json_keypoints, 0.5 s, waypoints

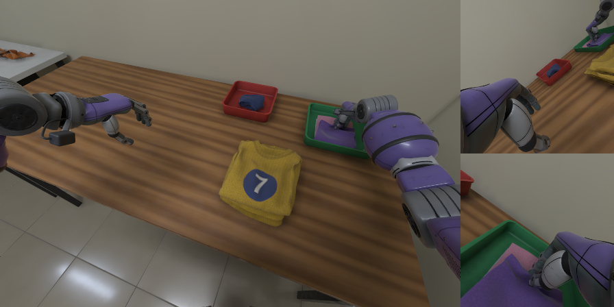R 688 -418 30, 16 -5 -99, 93 -33 17, 0, tips 15 37 126, 22 50 125, 4 49 126, -13 47 122. L 502 240 178, 19 -12 -97, -84 49 -23, 49, tips 15 -15 124, 21 -79 125, 3 -80 126, -13 -80 122. Base. Head 0 52. Camera 168 0 505, 62 0 -78, 0 -100 0
{"right": {"points": [669.4, -412.3, 148.6, 679.0, -415.1, 28.6, 697.6, -421.7, 31.9], "thumb": [15.5, 36.7, 125.7], "index": [22.2, 49.8, 125.5], "middle": [3.9, 49.2, 126.5], "ring": [-12.8, 46.6, 121.6]}, "left": {"points": [479.1, 254.2, 294.6, 473.2, 257.3, 169.8, 531.6, 223.4, 185.5], "thumb": [14.5, -15.0, 124.3], "index": [20.9, -79.0, 125.4], "middle": [3.5, -79.6, 125.7], "ring": [-12.8, -79.8, 121.8]}, "base": [0.0, 0.0, 0.000], "head": [0.000, 0.902]}

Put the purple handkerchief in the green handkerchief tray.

{"right": {"points": [675.8, -413.9, 150.1, 682.0, -415.4, 29.4, 707.6, -424.5, 34.0], "thumb": [15.2, 37.0, 124.5], "index": [20.9, 59.5, 126.0], "middle": [3.7, 58.1, 125.9], "ring": [-12.6, 58.2, 121.4]}, "left": {"points": [479.3, 254.1, 294.5, 473.3, 257.3, 169.8, 531.8, 223.3, 185.4], "thumb": [14.6, -14.8, 124.3], "index": [20.9, -78.7, 125.4], "middle": [3.5, -79.1, 125.6]}, "base": [-0.1, 0.2, 0.000], "head": [-0.002, 0.902]}
